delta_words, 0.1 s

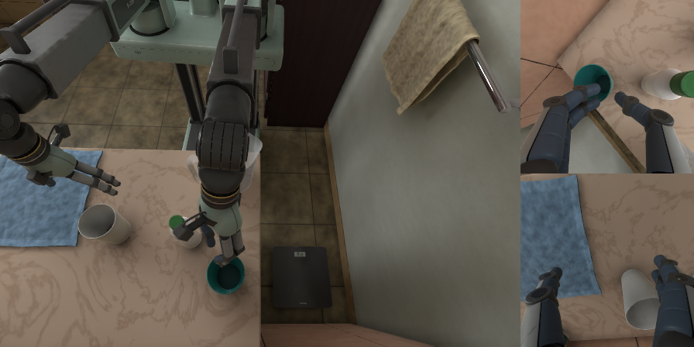R -392 564 235, 0 100 0, 100 0 -6, 126, tips 0 -75 146, 12 74 147, -12 74 147. L -60 515 85, -10 91 -39, -69 22 69, 20, tips 0 19 145, 12 -18 147, -12 -18 147. Camera 668, 4 90 43, 100 -5 0

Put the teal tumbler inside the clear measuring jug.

R right 0 L left 5 down 9 near 10 tipnear 3 cw 6 tipright 3 open 1t500500501i500500500m500500500
